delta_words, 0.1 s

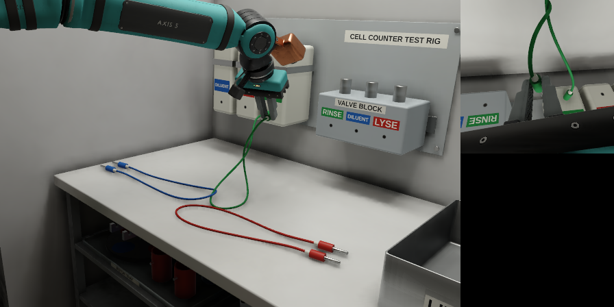R 99 223 1051, 25 85 47, -88 -1 48, 14. Camera 421, 1 30 95, 100 -3 0

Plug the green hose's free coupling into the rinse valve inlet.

R right 53 up 4 near 43 cw 12 close 14
